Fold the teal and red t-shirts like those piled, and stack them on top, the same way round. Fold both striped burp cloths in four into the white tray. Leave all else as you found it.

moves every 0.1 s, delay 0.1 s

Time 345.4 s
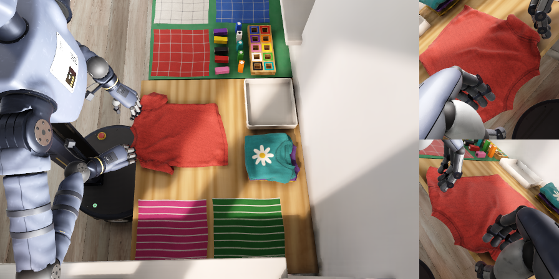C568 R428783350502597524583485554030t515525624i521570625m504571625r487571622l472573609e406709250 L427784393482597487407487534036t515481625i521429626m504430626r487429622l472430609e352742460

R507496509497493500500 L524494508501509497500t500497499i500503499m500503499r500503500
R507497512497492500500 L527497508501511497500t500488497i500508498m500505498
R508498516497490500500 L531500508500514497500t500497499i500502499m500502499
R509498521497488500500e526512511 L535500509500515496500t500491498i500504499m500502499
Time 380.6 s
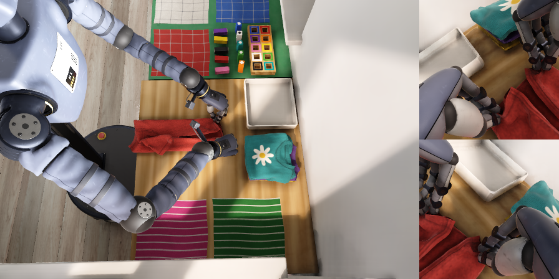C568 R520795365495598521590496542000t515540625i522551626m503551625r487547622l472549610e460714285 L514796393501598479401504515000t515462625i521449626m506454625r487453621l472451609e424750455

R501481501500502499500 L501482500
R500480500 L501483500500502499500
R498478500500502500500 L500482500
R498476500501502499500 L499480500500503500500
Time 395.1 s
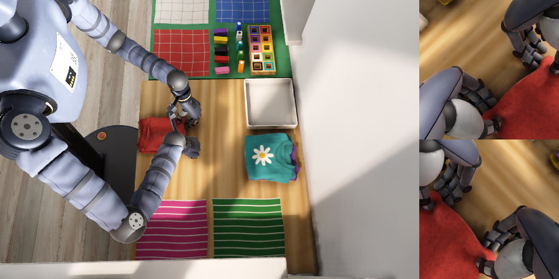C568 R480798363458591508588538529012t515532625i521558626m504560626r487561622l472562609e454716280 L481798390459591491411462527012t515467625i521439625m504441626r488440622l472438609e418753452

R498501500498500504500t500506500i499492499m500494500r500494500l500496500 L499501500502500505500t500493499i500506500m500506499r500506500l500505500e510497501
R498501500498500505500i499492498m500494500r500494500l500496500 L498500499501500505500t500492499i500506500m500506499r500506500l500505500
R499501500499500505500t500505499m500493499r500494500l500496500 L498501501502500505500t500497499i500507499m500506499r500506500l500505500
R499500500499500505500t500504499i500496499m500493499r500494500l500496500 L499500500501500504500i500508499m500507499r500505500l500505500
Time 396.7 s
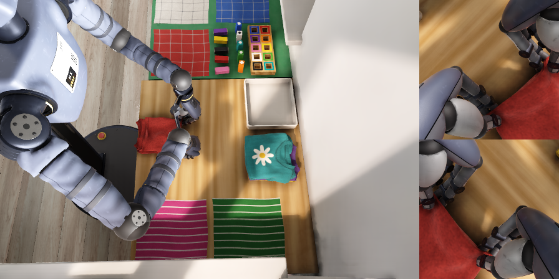C568 R480795363452588506585544529002t516534626i522551626m503552626r487548622l472549609e456714281 L480795390452588492414455525002t515464626i520447626m503448627r488453622l472451609e422751453

R503478499502499493500 L501478500497499493500m502513493
R504476499503500493500t504538482 L501476500498499493500i499522490
R503474499503500492500 L501474499498500492500
R502472497503500491500i496479490 L502472497497500491500
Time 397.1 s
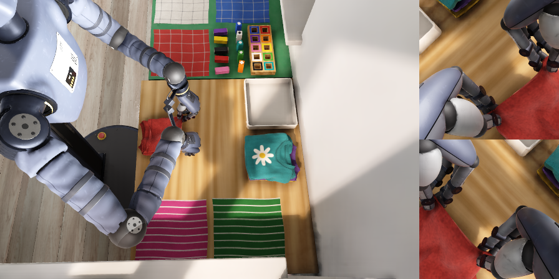C568 R481785363462592509589534531002t516534626i522551626m503552626r487548622l472549609e455710276 L480785389462592489409466525002t516464626i520446627m506447627r488453622l472451609e420751456

R503469495503500491500 L503469497497500490500
R503467495504500490500m502489494e492486484 L503467496497500490500
R503466495504500490500e492485485 L504466496497500490500
R503466494503500490500e491486485 L504466495497500490500
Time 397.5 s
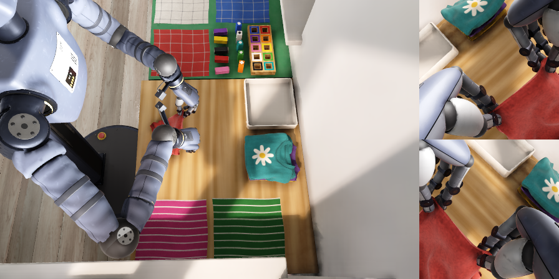C568 R483772361475596513593519532001t516535625i523552626m502552626r487548622l472549609e451706269 L482772388476596485405481526002t516463626i521446627m507447628r488453622l472451609e420751457

R504467493503500490500i496478490 L504467494497500490500
R505468491504499490500 L505468492497500490500
R506468490504499490500 L506468491497500490500
R507468488503500490500 L507467488497500490500
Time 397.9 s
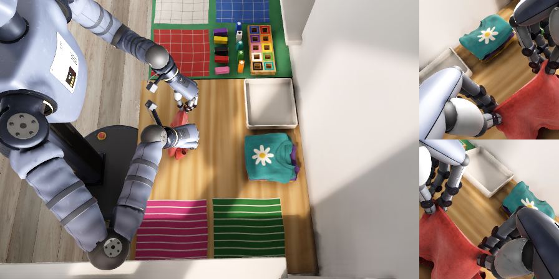C568 R486758358490598519594503533001t516535625i522552626m502552626r487548622l472549609e447700263 L485758385491598481404496527002t516463626i521446627m507446628r488453622l472451609e422750456

R508468485503500491500 L508467486497500490500e516495491
R509469483503500491500 L509468484497500490500e524490497
R509470482503500491500 L509470482497500491500e527487498
R510472482503500491500 L510472483498500491500e528484499
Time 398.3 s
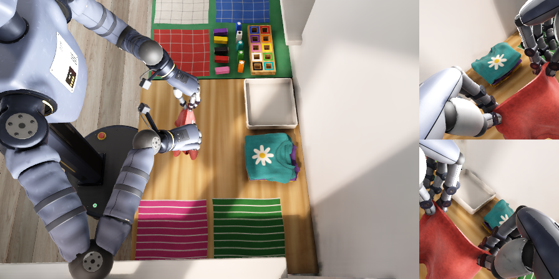C568 R490744352504597523594488533001t516536625i522552626m502552626r487548622l472549609e440693256 L489744379506597477404512526002t517462626i521445627m507446628r488453622l472451609e430748453

R510475482503500492500 L510475483498500492500e525485498
R510479483503500493500 L510480484498500493500e524484500
R510482480503500494500 L509482482498501494500e521486499
R510485481502500495500 L510485483498500495500e515491495
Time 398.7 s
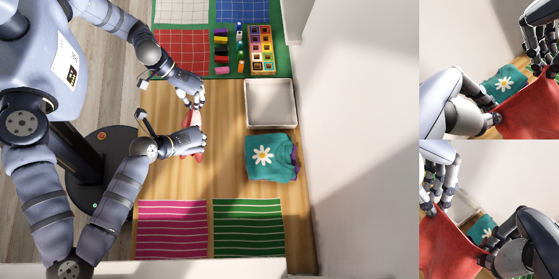C568 R495733346515595527591476533001t516536625i522552626m502552626r487548622l472549609e431687250 L494733373517595474406524526002t517462626i521445627m507446628r488453622l472451609e441741453

R512487484502500495500 L511487485498500495500e510494490
R512489488502500495500 L512489488499500495500
R512491489501500496500 L512491490499500496500
R509493490501500497500 L509493491499500497500
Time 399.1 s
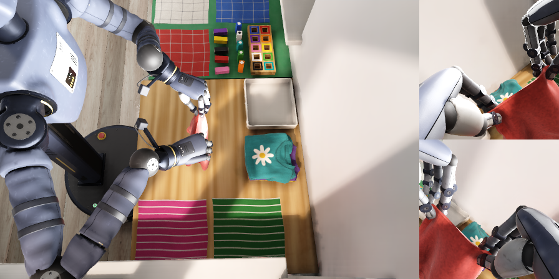C568 R500727339522593530589468532001t516536625i522552626m502552626r487548622l472549609e425684247 L499727366524593472409531526002t517462626i521445627m507446628r488453622l472451609e447738449

hold
R501499498 L501499498
hold
hold
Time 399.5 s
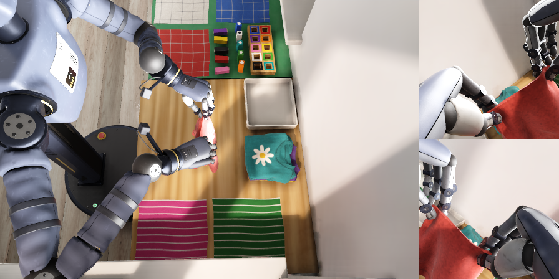C568 R502726336525592531588466532001t516536625i522553626m502552626r487548622l472549609e424683247 L501726363526592471409534525002t517462625i521445627m507446628r488453622l472451609e448737447

hold
hold
hold
hold
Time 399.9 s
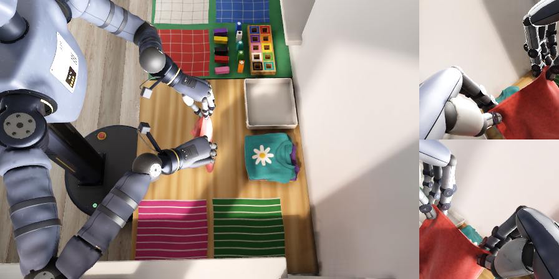C568 R502725336525592531588466532001t516536625i522553626m502552626r487548622l472549609e424683247 L501726363527592471409534525002t517462625i521445627m507446628r488453622l472451609e448737447

hold
hold
hold
R500500500
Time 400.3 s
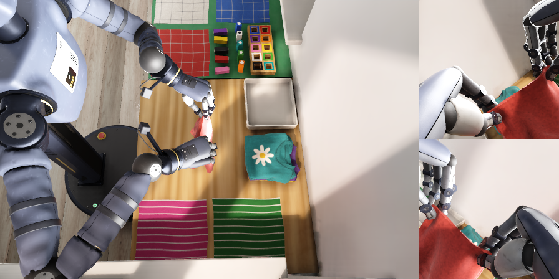C568 R502725336525592531589466532001t516536625i522553626m502552626r487548622l472549609e424683247 L501726363527592471409534525002t517462625i521445627m507446628r488453622l472451609e448737447

hold
hold
hold
hold
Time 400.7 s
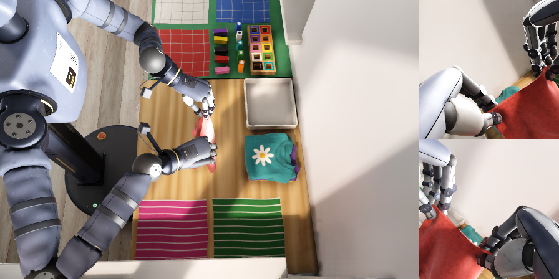C568 R502726336525592531589466531001t516536625i522553626m502552626r487548622l472549609e424683247 L501726363527592471409534525002t517462625i521445627m507446628r488453622l472451609e448737447

hold
hold
hold
hold
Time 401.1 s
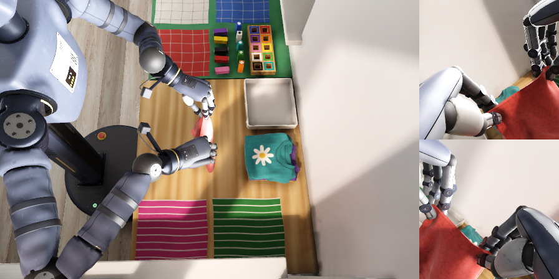C568 R502726336525592531589466531001t516536625i522553626m502552626r487548622l472549609e424683247 L501726363527592471409534525002t517462625i521445627m507446628r488453622l472451609e448737447

hold
hold
hold
hold
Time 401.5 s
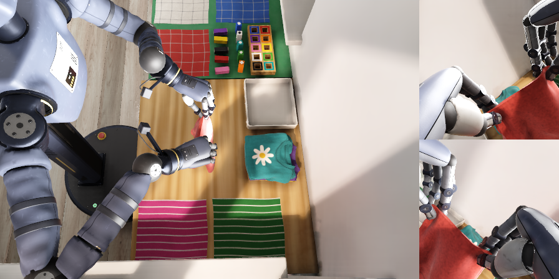C568 R502726336525592531589466531001t516536625i522553626m502552626r487548622l472549609e424683247 L501726363527592471409534525002t517462625i521445627m507446628r488453622l472451609e448737447

hold
hold
hold
hold
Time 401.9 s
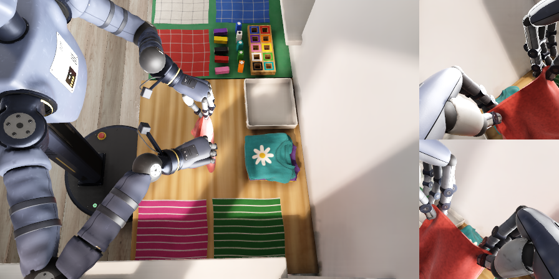C568 R502726336525592531589466531001t516536625i522553626m502552626r487548622l472549609e424683247 L501726363527592471409534525002t517462625i521445627m507446628r488453622l472451609e448737447

hold
hold
hold
hold
B501500500
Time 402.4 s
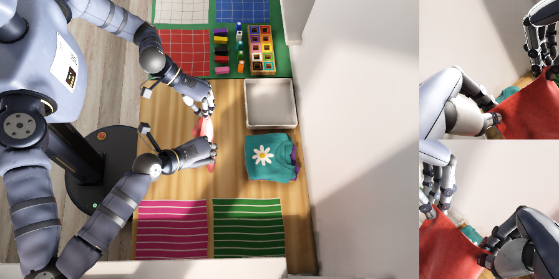C568 R502726336525592531589466531001t516536625i522553626m502552626r487548622l472549609e424683247 L501726363527592471409534525002t517462625i521445627m507446628r488453622l472451609e448737447

hold
B502500500
B502500500
B503500500
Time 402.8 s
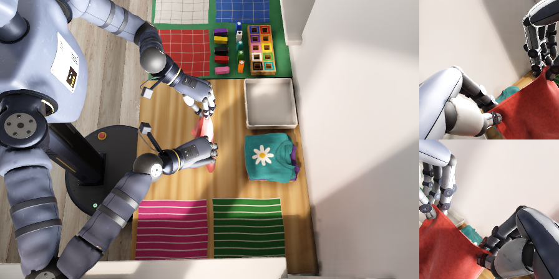C568 R503725336525592531589466531001t516536625i522553626m502552626r487548622l472549609e424683247 L502726363527592471409534525002t517462625i521445627m507446628r488453622l472451609e449737447

B503500500
B503500500
B503500500
B504500500
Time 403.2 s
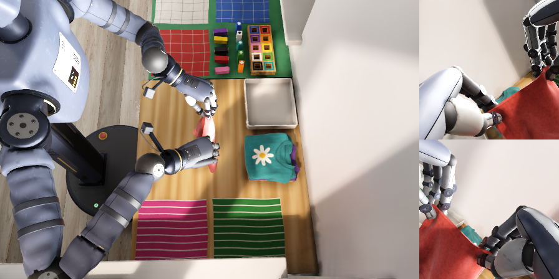C568 R504726336525592531589466531001t516536625i522553626m502552626r487548622l472549609e426683247 L503726363526592471409534525002t517462625i521445627m507446628r488453622l472451609e450737447

B504500500
B504500500
B505500500
B505500500
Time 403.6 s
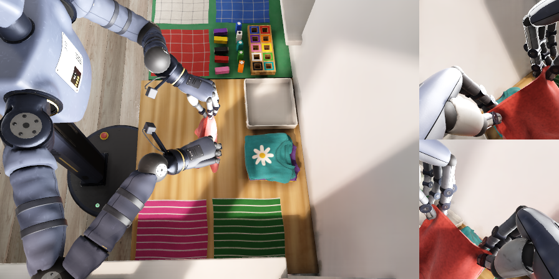C568 R506726336525592531589466531001t516536625i522553626m502552626r487548622l472549609e427683247 L505726363526592471409534525002t517462625i521445627m507446628r488453622l472451609e451737447

B505500500
B505500501
B506500501
B506500501
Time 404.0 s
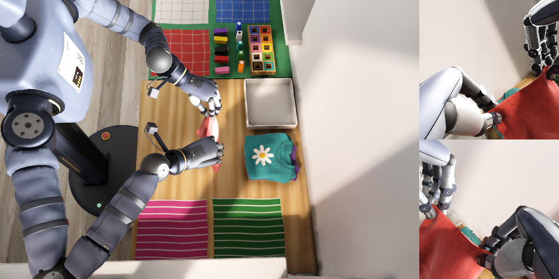C568 R507725336525592531588465531001t516536625i522553626m502552626r487548622l472549609e429683247 L506725363527592471410534525002t517462625i521445627m507446628r488453622l472451609e454737447

B506500501
B505500501
B506500501
R506503500 B498500500
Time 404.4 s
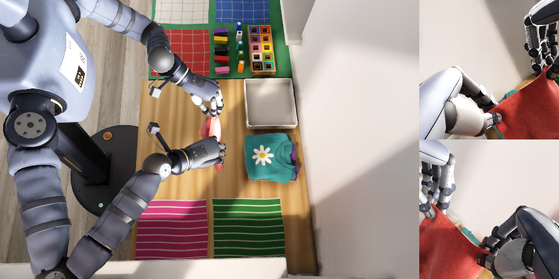C568 R509725336525592531588465531001t516536625i522553626m502552626r487548622l472549609e431683247 L508725363527592471410535525002t517462625i521445627m507446628r488453622l472451609e456737447

B489500500
B487500501
hold
R501501497
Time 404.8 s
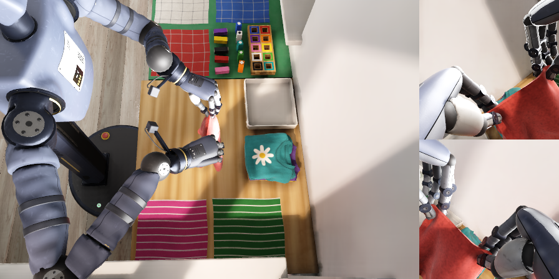C568 R507725337525592531588466532001t516536625i522553626m502552626r487548622l472549609e429683247 L506725364527592471409534525002t517462625i521445627m507446628r488453622l472451609e453737447

hold
hold
hold
hold
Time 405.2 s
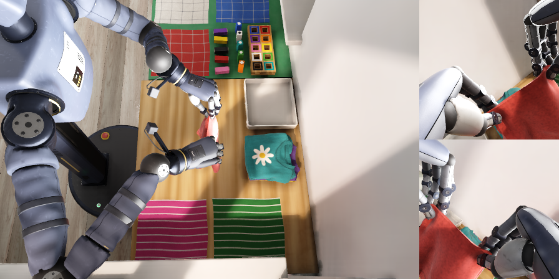C568 R507725336525592531588466531001t516536625i522553626m502552626r487548622l472549609e428683247 L506726364527592471409534525002t517462625i521445627m507446628r488453622l472451609e453737447

hold
hold
hold
hold
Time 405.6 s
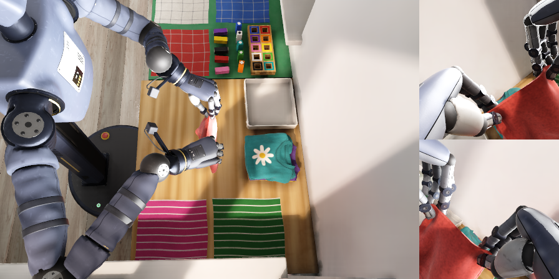C568 R507725336525592531589466531001t516536625i522553626m502552626r487548622l472549609e428683247 L506726364527592471409534525002t517462625i521445627m507446628r488453622l472451609e453737447

hold
hold
hold
hold
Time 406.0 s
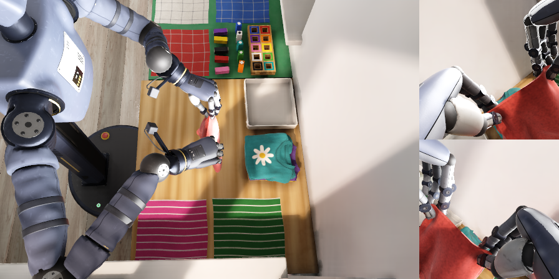C568 R507725336525592531589466531001t516536625i522553626m502552626r487548622l472549609e428683247 L506725364527592471409534525002t517462625i521445627m507446628r488453622l472451609e453737447

hold
hold
hold
hold
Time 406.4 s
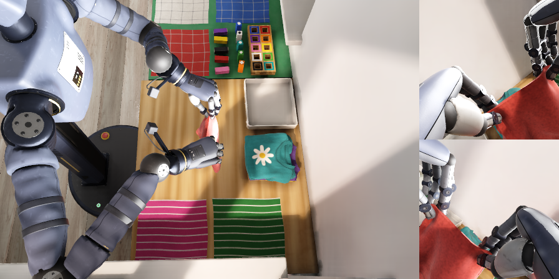C568 R507725336525592531589466531001t516536625i522553626m502552626r487548622l472549609e428683247 L506725364527592471409534525002t517462625i521445627m507446628r488453622l472451609e453737447

hold
hold
hold
hold
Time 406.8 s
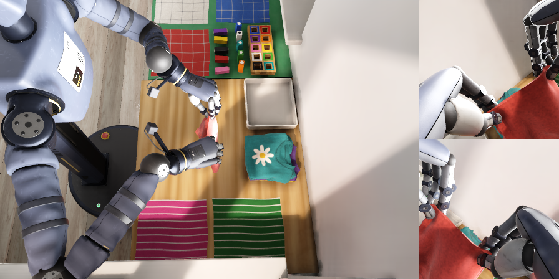C568 R507725336525592531589466531001t516536625i522553626m502552626r487548622l472549609e428683247 L506725364527592471409534525002t517462625i521445627m507446628r488453622l472451609e453737447

hold
hold
hold
hold
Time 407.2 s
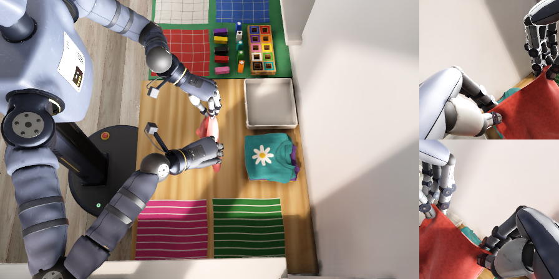C568 R507725336525592531589466531001t516536625i522553626m502552626r487548622l472549609e428683247 L506725364527592471409534525002t517462625i521445627m507446628r488453622l472451609e453737447

hold
hold
hold
hold
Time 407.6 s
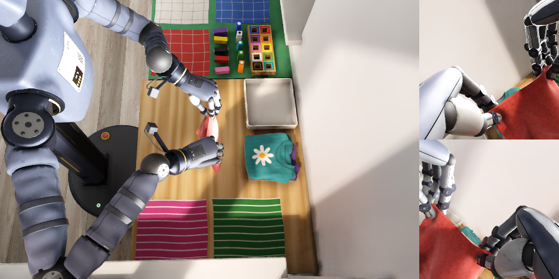C568 R507725336525592531589466531001t516536625i522553626m502552626r487548622l472549609e428683247 L506725364527592471409534525002t517462625i521445627m507446628r488453622l472451609e453737447

hold
hold
hold
hold
hold
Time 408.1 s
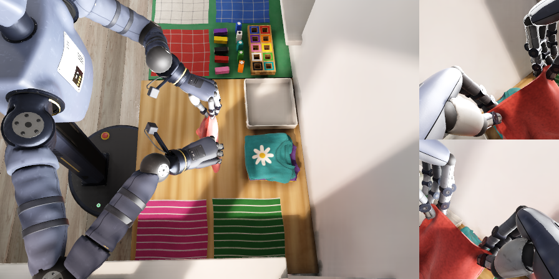C568 R507725336525592531589466531001t516536625i522553626m502552626r487548622l472549609e428683247 L506725364527592471409534525002t517462625i521445627m507446628r488453622l472451609e453737447

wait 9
Re499507501
Re498511501
Re498514502
Re497513501
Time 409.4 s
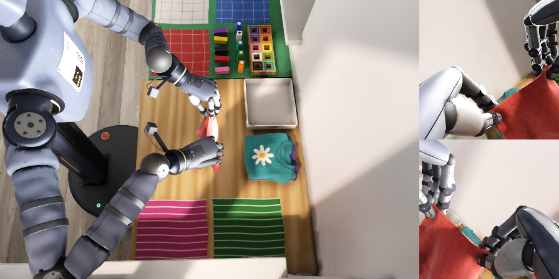C568 R507725336525592531589466531001t516536625i522553626m502552626r487548622l472549609e428686247 L506726364527592471409534525002t517462625i521445627m507446628r488453622l472451609e453737447

Re497515502
Re497517503
Re497517503
Re497519504
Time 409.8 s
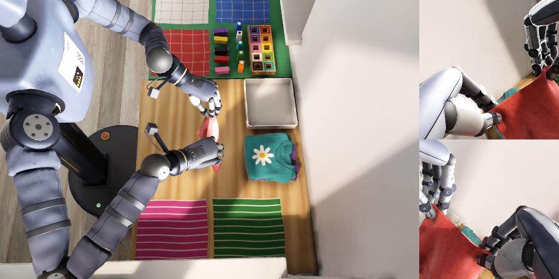C568 R507725336525592531589466531001t516536625i522553626m502552626r487548622l472549609e426692248 L506726363526592471409534525002t517462625i521445627m507446628r488453622l472451609e453737447

R500500500e497521505
Re497523507
Re496526508
Re496529510
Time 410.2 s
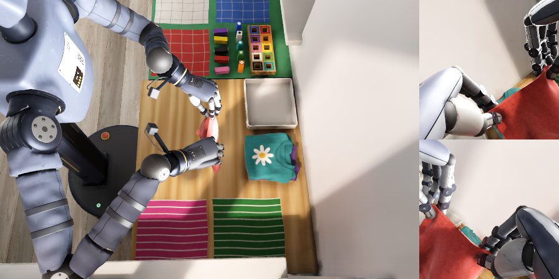C568 R507726336525592531589466531001t516536625i522553626m502552626r487548622l472549609e425701250 L506726363526592471409534525002t517462625i521445627m507446628r488453622l472451609e453737447

Re496531513
Re496534516
Re497536520
Re498527516
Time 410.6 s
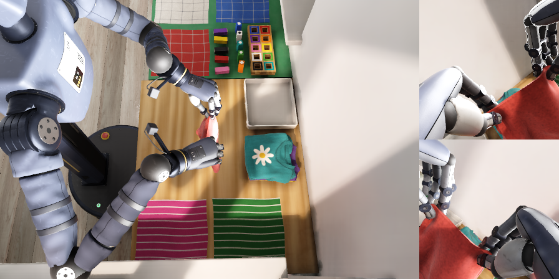C568 R507725336525592531589466531001t516536625i522553626m502552626r487548622l472549609e423714255 L506725363526592471409534525002t517462625i521445627m507446628r488453622l472451609e453737447

hold
hold
hold
B502500500
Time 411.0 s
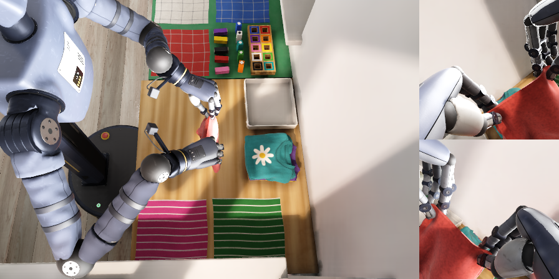C568 R507726336525592531589466531001t516536625i522553626m502552626r487548622l472549609e423721259 L506726363526592471409534525002t517462625i521445627m507446628r488453622l472451609e453737447

B512500500
B527500500
B538500500
B537500500
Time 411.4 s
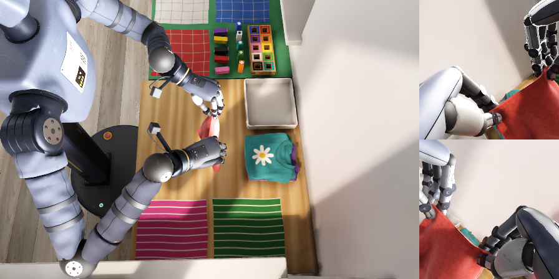C568 R511725336525592531588465531001t516536625i522553626m502552626r487548622l472549609e428721259 L510725363527592471410535525002t517462625i521445627m507446628r488453622l472451609e458737447

B526500500
hold
hold
hold
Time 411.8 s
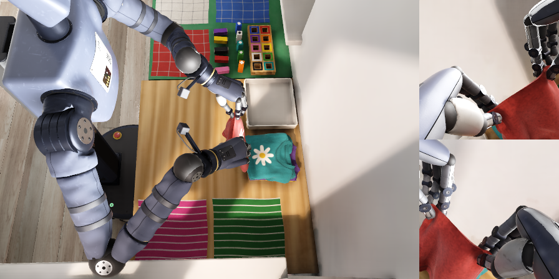C568 R527727337524592531589467531001t516536625i522553626m502552626r487548622l472549609e439721260 L526727364525592471409533525002t517462625i521445627m507446628r488453622l472451609e470737447

hold
hold
hold
hold
